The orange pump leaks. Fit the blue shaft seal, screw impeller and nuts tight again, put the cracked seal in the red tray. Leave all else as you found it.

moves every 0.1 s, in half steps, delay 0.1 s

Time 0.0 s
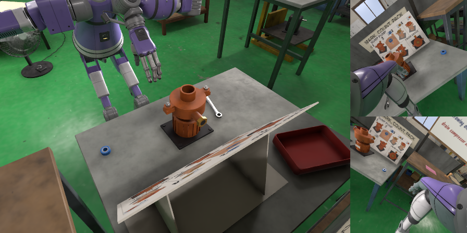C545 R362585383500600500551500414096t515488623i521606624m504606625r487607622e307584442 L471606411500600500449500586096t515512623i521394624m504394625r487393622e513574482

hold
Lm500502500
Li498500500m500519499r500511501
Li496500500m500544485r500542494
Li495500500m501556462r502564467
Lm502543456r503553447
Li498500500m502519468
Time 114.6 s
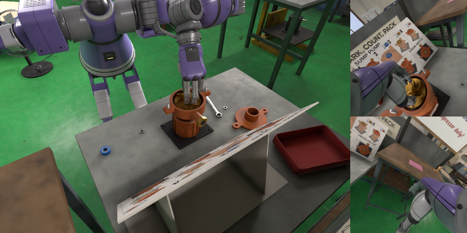C545 R357585342500600500536500407096t515488623i521606624m504606625r487607622e312585409 L506601372500600500482500598036t515479624i523428625m506428625r490459566e548566456

Lt500495500i500504500m500505500
Li500504500
Lt500496500i500504500m500505500
Lt500497500i500504500m500505500
Lt500497500i500504500m500499500
Lt500497500i500504500m500499500
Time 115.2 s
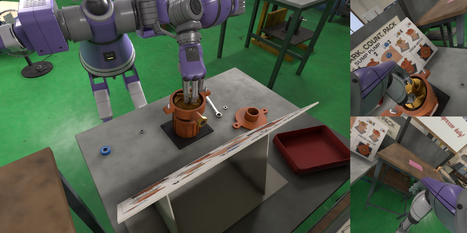C545 R357585342500600500536500407096t515488623i521606624m504606625r487607622e312585409 L506601372500600500482500598024t515473624i523434625m506434625r490459566e548566456

Lt499497500i500499500
Lt499496500i500499500
Lt500496499i500504499m500503499r500500499
Lt501491497i499508498m500506498r500500497
Lt502486495i499511497m500508497
Lt502483495i498511497m499508497r500500497
Lt502482494m499508497r500500497
Lt502481494i498511497m499509497r500500497
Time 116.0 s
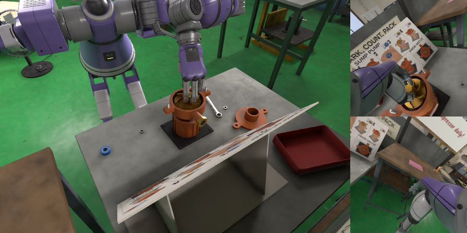C545 R357585342500600500536500407096t515488623i521606624m504606625r487607622e312585409 L506602372500600500482500598018t515469624i524436625m506435625r490459563e548566456

Li498512497m500509497r500500497
Lt502480493i498512496r500500497
hold
Lt503479493i498513496m500510497r500499497
L500496500t503478492m500510496
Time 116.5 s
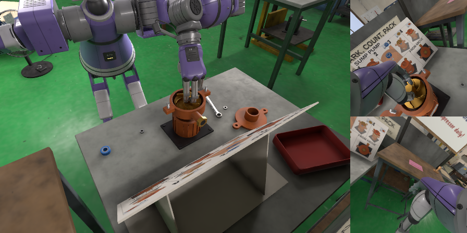C545 R357585342500600500536500407096t515488623i521606624m504606625r487607622e312585409 L506602372500600500482500598018t515469624i523436625m506435625r490459559e548566456

L500490500
L500480500r500499499
L500470500t502477491i498514495
L500462500t502475490i498515495m499511495r499499499
L498454501m499512495
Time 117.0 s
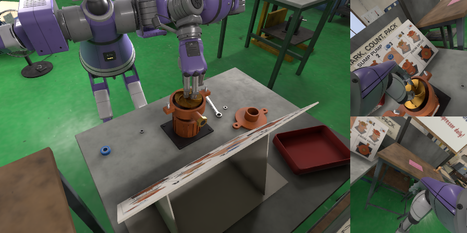C545 R357585342500600500536500407096t515488623i521606624m504606625r487607622e312585409 L506597372500600500482500598015t516467623i523439625m506435625r490458556e548564456

L487456492500496500500i498512496
L471464479500490500500e481468465
L451476463502482499500e467460440
L435484450500476500500e452460419
L423490443500472500500e441466409
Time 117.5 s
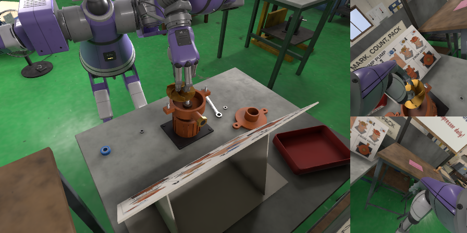C545 R357585342500600500536500407096t515488623i521606624m504606625r487607622e312585409 L500588368500600500474500597014t516467623i523439625m505435625r489457556e543557447

L418494440499470498500e428464408
L422510442499472498500e426476415
L428528447497474499500t500477491e428492423
L448558463500480500500e452514443
L474584479500490500500e481534465
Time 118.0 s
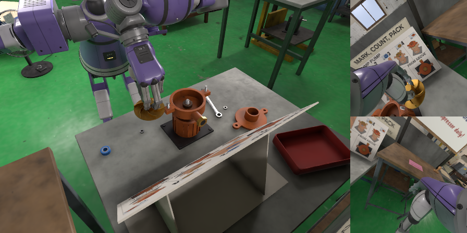C545 R357585342500600500536500407096t515488623i521606624m504606625r487607622e312585409 L478592352500600500449500586014t516467623i523439625m505435625r489457556e525550424

L493596493e501544480
L497598499e509546489
L498594501e509542492
L500588500e506542491
L501572502e504538492
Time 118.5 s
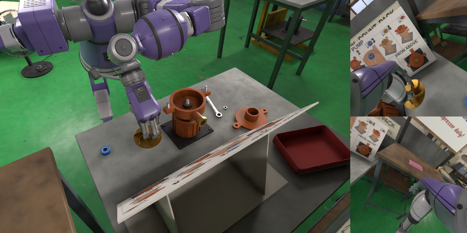C545 R357585342500600500536500407096t515488623i521606624m504606625r487607622e312585409 L476618350500600500446500584014t516467623i523439625m505435625r489457556e523561417

L501556502e503526493
L500538500
L498528501
L500518500
L500514500
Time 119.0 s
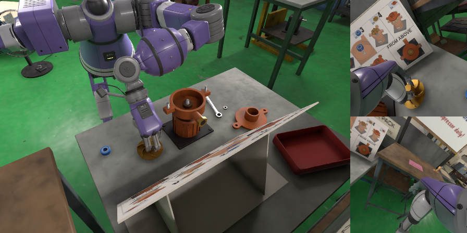C545 R357585342500600500536500407096t515488623i521606624m504606625r487607622e312585409 L476630350500600500446500584014t516467623i523439625m505435625r489457556e523568416

L500510500
L500506500t500477491m501513494
hold
hold
L500502500t500478492i499509497m500511496
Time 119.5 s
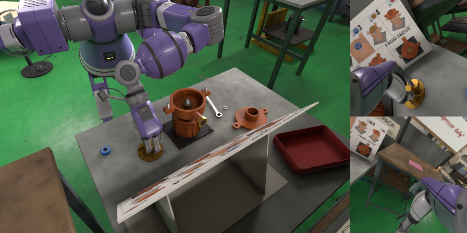C545 R357585342500600500536500407096t515488623i521606624m504606625r487607622e312585409 L476633350500600500446500584015t515468624i523440625m506436624r489457556e523570415

Lt500490497i499504499m500505499
Lt501500500i500499500m499500500
Lt500501500m500499500
Lt500501500i500498500m500498500
Lt500502500i500498500m500498500
Lt500503500i500496500m500496500
Lt500509500i500489500m500492500r500502504
Li500491500m500494500r501503506
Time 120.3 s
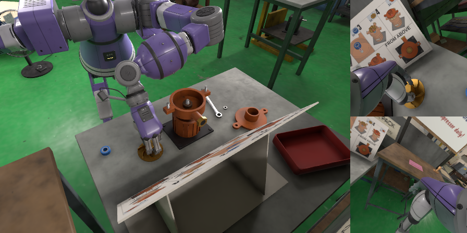C545 R357585342500600500536500407096t515488623i521606624m504606625r487607622e312585409 L476633350500600500446500584023t515472624i524436625m506431625r489457556e523570415

Lm500497500r501503507
Lm500501500r501501506
L500492500r500500504
L500484500r500499503
L500472500
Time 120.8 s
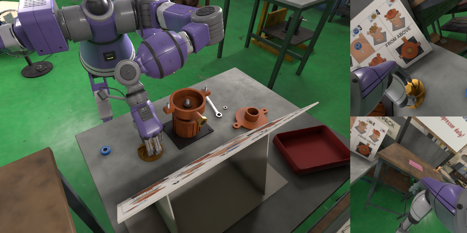C545 R357585342500600500536500407096t515488623i521606624m504606625r487607622e312585409 L476632350500600500446500584036t515479624i524428625m506428625r490460565e523570415

L500460500
L500448500t500497500m501501500
L500438500t500501500i500499500m501500500e498462508
L500424500t500496500i500501500m500502500e497458509
L500408500t501488497i499506499m500506498r500500498e495456511
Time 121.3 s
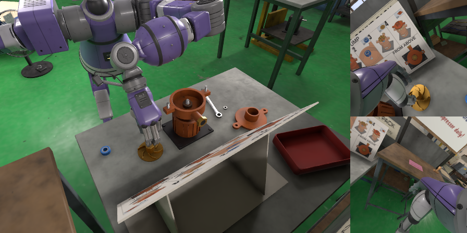C545 R357585342500600500536500407096t515488623i521606624m504606625r487607622e312585409 L476618350500600500446500584035t515478624i524427625m507428625r490460566e523564417

L507404503500498500500t501479495i499511498m499510497r500500497e497450517
L514404510t499502501i500500501m500499501r500500501
L534420525i501496501r500500502
L559448545
L577476557t500506501
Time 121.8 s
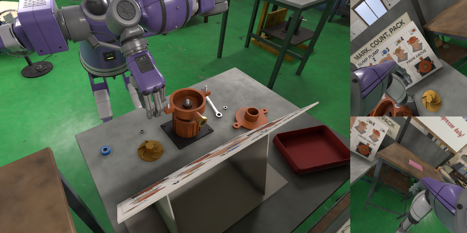C545 R357585342500600500536500407096t515488623i521606624m504606625r487607622e312585409 L481595354500600500446500584028t515474624i524430625m506430625r490460566e525552423

L583494562e565510579
L583506562e562516584
L578512558e553520582
L562526545
L538538527
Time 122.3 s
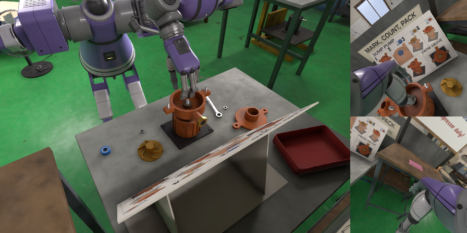C545 R357585342500600500536500407096t515488623i521606624m504606625r487607622e312585409 L503595370500600499446501584033t515477625i524429625m506429626r490460566e541555444

L518546512
L505544504
L500538500
L500532500
L500524500
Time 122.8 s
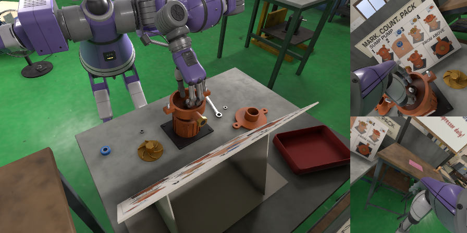C545 R357585342500600500536500407096t515488623i521606624m504606625r487607622e312585409 L506606372500600500446500584033t515477625i524429625m506429626r490460566e545562449

L499516498
Lm500499500
Lm500498500
L502502499t500498500m500501500
Lt500494500i500504500m500504500
hold
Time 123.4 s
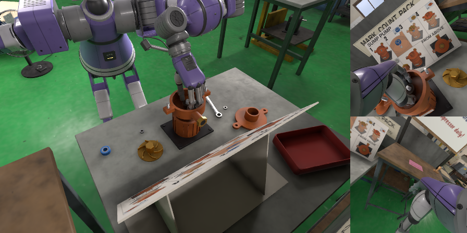C545 R357585342500600500536500407096t515488623i521606624m504606625r487607622e312585409 L506608372500600500446500584032t515477625i524429625m506431625r490460566e545563448

Lt500495500i500504500m500504500
Lt500500499i500504500m500499500
Li500504500
Lt500497499i499500500m500501499
Lt501486497i499503499m500506498r500500498
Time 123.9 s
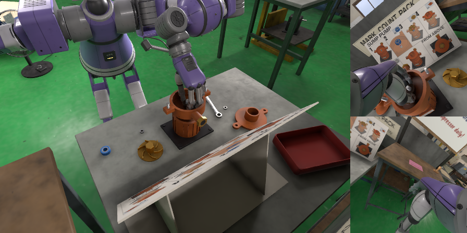C545 R357585342500600500536500407096t515488623i521606624m504606625r487607622e312585409 L506609372500600500446500584026t515475624i524434625m506433625r490460566e545563448

Lt502479495i499507498m500509497r500500497
Li499509498m500510497
Li499509497r500500497
Lr500500497
Lt501481494i499509497m499510496
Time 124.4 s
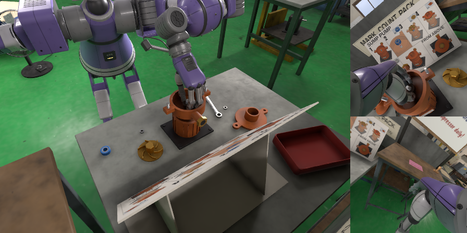C545 R357585342500600500536500407096t515488623i521606624m504606625r487607622e312585409 L506609372500600500446500584022t515471624i524434625m507434625r490459563e545563448

Lm499510496r500500497
L500496500t501480493i498510497
L500492500t502479493r500499497
L500484500m500511496r500499497
L500476500
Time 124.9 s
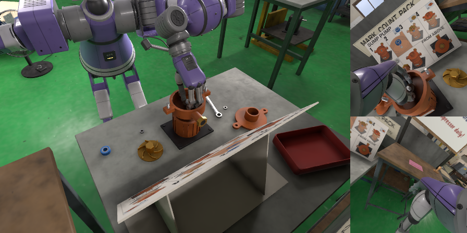C545 R357585342500600500536500407096t515488623i521606624m504606625r487607622e312585409 L506608372500600500446500584022t515471624i524434625m506434625r490459559e545563449

L500468500t501478493i499511497r500499498
L500460500e496476505
L502452499m500511496r499498499
L508446497t501477492
L535456491500498500500i498512497
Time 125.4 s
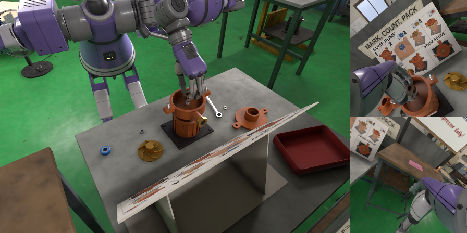C545 R357585342500600500536500407096t515488623i521606624m504606625r487607622e312585409 L507598372500600500446500584022t516471624i524434625m506434625r490457556e544559449

L570474482500496500500t501476492m500512495
L591490474500494500500
L597504473500494500500
L599510472500494500500e508512516
L600510473499494498500
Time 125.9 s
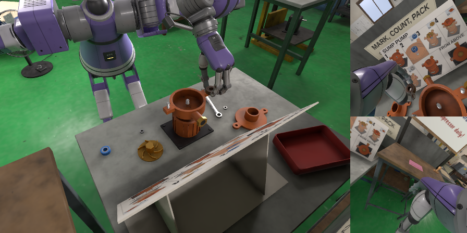C545 R357585342500600500536500407096t515488623i521606624m504606625r487607622e312585409 L525592367500600500443499582021t515471624i524434625m506434625r489456555e546560453

L600508473499494498500
L599510472499494498500
L599510472499494498500
L599510472499494498500
L599508472499492498500e491500472
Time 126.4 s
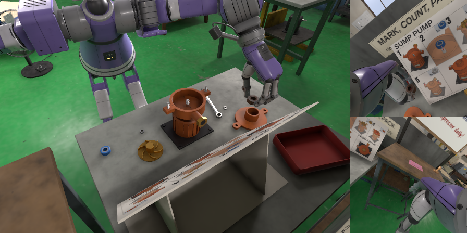C545 R357585342500600500536500407096t515488623i521606624m504606625r487607622e312585409 L552595359500600501438499579021t515471624i524434625m506434625r489456555e546563452

L599510472499492498500
L595512472497494499500
L595520472499494498500
L580542475
L555570482499496498500
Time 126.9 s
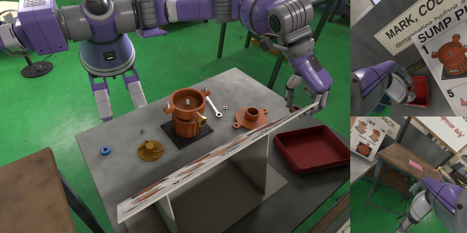C545 R357585342500600500536500407096t515488623i521606624m504606625r487607622e312585409 L579598352499600501434499575021t515471624i524434625m506434625r489456555e542565441

L534586489
L513584494
L501570497e507526510
L499550498
L500528500
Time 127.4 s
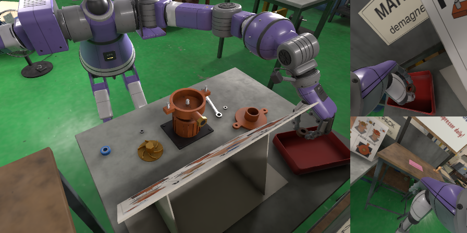C545 R357585342500600500536500407096t515488623i521606624m504606625r487607622e312585409 L587618350500600500432499574021t515471624i524434625m506434625r489456555e541574437

hold
hold
hold
hold
L493514493
L489530488
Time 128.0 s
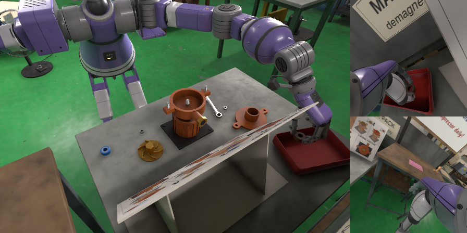C545 R357585342500600500536500407096t515488623i521606624m504606625r487607622e312585409 L587622350500600500432500574021t515471624i524434625m506434625r489456555e542575437

L493540490
L501540497
L500536500
L500528500
L500520500
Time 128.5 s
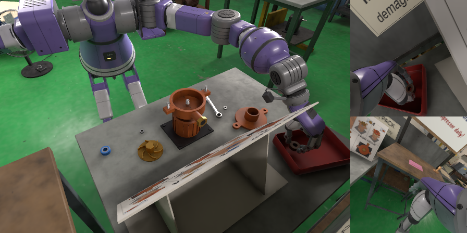C545 R357585342500600500536500407096t515488623i521606624m504606625r487607622e312585409 L586631348500600500432500574021t515471624i524434625m506434625r489456555e541580435

L500510500i497513496
L500506500
hold
L500500500
hold
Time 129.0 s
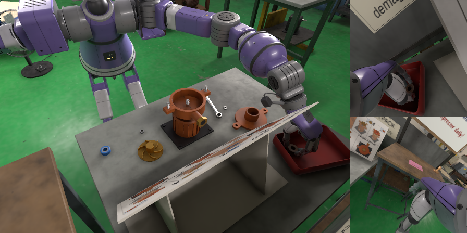C545 R357585342500600500536500407096t515488623i521606624m504606625r487607622e312585409 L586634348500600500432500574022t515471624i523434625m506435625r489456555e541581435

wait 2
Lt500488497i499507498m500506498
Lt500499500i500501500m500501500
Lt500501500i500499500m500499500
Lt500501500i500498500m500498500
Lt500501500i500497500m500498500
Lt500502500i500497500m500497500
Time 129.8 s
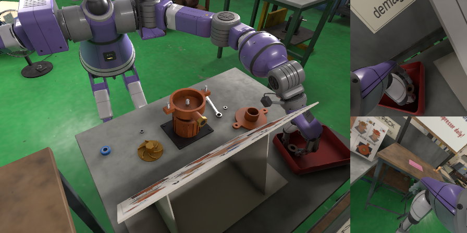C545 R357585342500600500536500407096t515488623i521606624m504606625r487607622e312585409 L586634348500600500432500574026t515474625i524432625m506433625r489456555e541581435

Lt500506500i500494500m500494500r500502504
Li500496500m500495500r500501505
Li500498500m500497500r500501505
Lt500501500r501501505
L500498500r501501505
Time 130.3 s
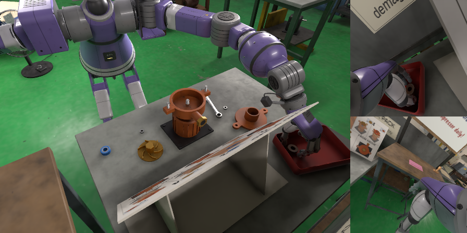C545 R357585342500600500536500407096t515488623i521606624m504606625r487607622e312585409 L586634348500600500432500574037t515479625i524427626m506427625r489458560e541581435

L500494500r500501504
L500486500r500501503
L500478500
L500470500
L500462500
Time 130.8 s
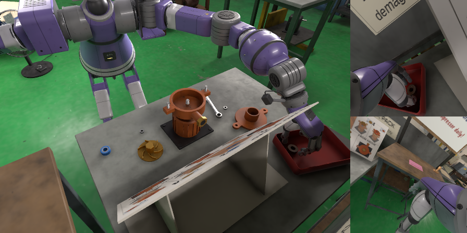C545 R357585342500600500536500407096t515488623i521606624m504606625r487607622e312585409 L586632348500600500432500574037t515479625i524427625m506427625r490459565e541580435

L498454501t500503500i500497500m500497500
L496444505e502466506
L494428506
L492410510
L491400511
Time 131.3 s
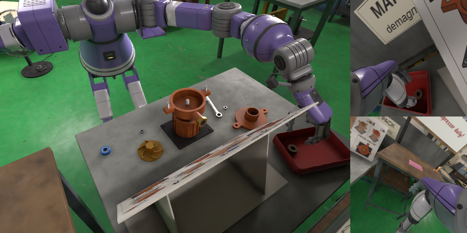C545 R357585342500600500536500407096t515488623i521606624m504606625r487607622e312584409 L585617349500600500432500574042t515482625i524424626m506424625r490460566e541573437

L492392510
L491392508
L490390510
L485396510
L475400510e474446491
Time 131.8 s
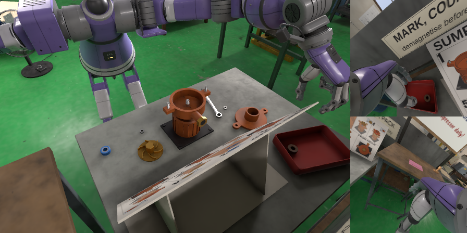C545 R357585342500600500536500407096t515488623i521606624m504606625r487607622e312585409 L583589351500600500432500574043t515482625i524424626m506424625r490460566e539561436

L451422506500504500500
L420460503500506500500
L402496501500506500500
L401520500500508500500
L395530498501508502500e513504523
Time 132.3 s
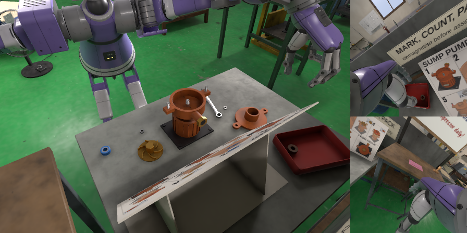C545 R357585342500600500536500407096t515488623i521606624m504606625r487607622e312585409 L566573353500600500435501576043t515482625i524424626m506424625r490460566e538553440

L394532497501508502500
L393530495501508502500
L396532496501508502500
L397532497501508502500e495500489
L397532497501508502500e490494485
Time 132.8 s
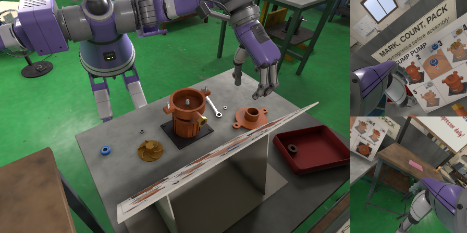C545 R357585342500600500536500407096t515488623i521606624m504606625r487607622e312585409 L538581352501600500441501581043t515482625i524424626m506424625r490460566e540555443

L397530497501508502500
L394530497501508502500
L394530497498508501500
L397530497498508501500e475496464
L397530497501508502500e469490461
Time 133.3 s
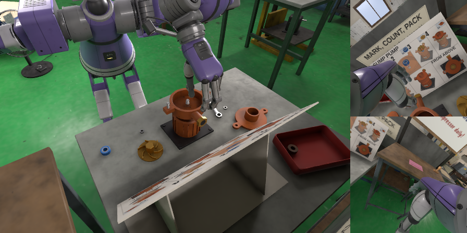C545 R357585342500600500536500407096t515488623i521606624m504606625r487607622e312585409 L509589352501600500447501585043t515482625i524424626m506424625r490460566e536554436

L395530498501508502500
L397530497500508500500
L397528497500508500500
L397530497501508502500
L396530496501508502500e441498448
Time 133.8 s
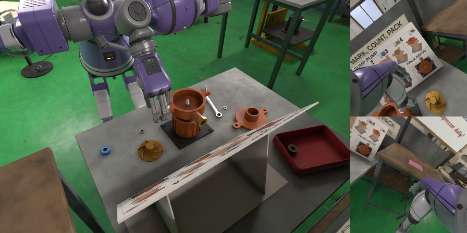C545 R357585342500600500536500407096t515488623i521606624m504606625r487607622e312585409 L481597351500600500453500588043t515482625i524424626m506424625r490460566e526553424

L397530497500508500500e439496452
L398530499500508500500e435500454
L400540498500506500500
L408552497498506501500
L431566498498506501500
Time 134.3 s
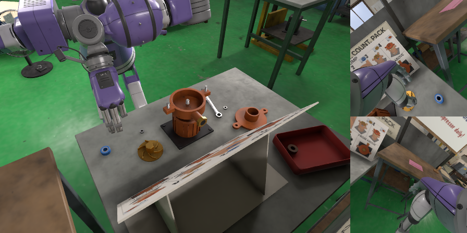C545 R357585342500600500536500407096t515488623i521606624m504606625r487607622e312585409 L453606351501600500459500591043t515482625i524424626m506424625r490460566e509554410

L461578500
L486574500e487536485
L496558501e494524492
L500536500
hold
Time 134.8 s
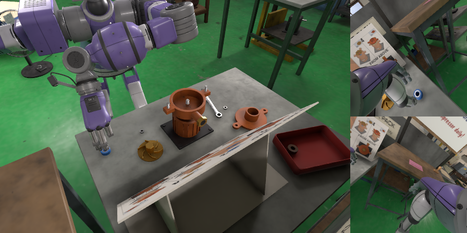C545 R357585342500600500536500407096t515488623i521606624m504606625r487607622e312585409 L443625350500600500461500592043t515482625i524424626m506424625r490460566e501563404

hold
hold
L500500500
hold
L500510500
L499526498
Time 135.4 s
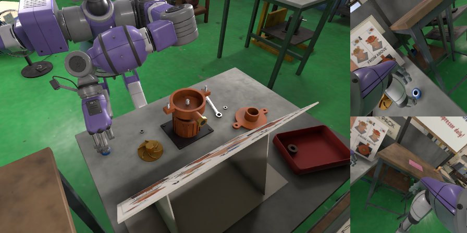C545 R357585342500600500536500407096t515488623i521606624m504606625r487607622e312585409 L443626350500600500462500592043t515482625i524424626m506424625r490460566e501564404

L499532498
L499530498
L500524500
L500520500
L500514500
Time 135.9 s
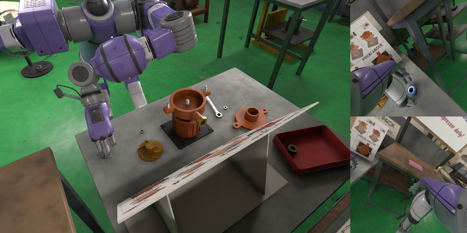C545 R357585342500600500536500407096t515488623i521606624m504606625r487607622e312585409 L442634350500600500461500592043t515482625i524424626m506424625r490460566e501569403

L500508500
L500504500
hold
hold
Lt500496500i500503500m500503500
Lt500493500i500505500m500505500
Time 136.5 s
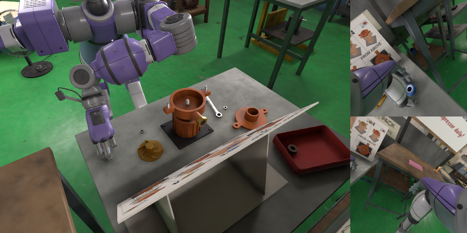C545 R357585342500600500536500407096t515488623i521606624m504606625r487607622e312585409 L442636350500600500462500592043t515482625i524424626m506424625r490460566e501570402

Li500505500m500505500
Lt500494500i500505500m500505500
Lt500495500i500505500m500505500
Lt500495500i500506500m500505500
Lt500495500i500506500m500505500
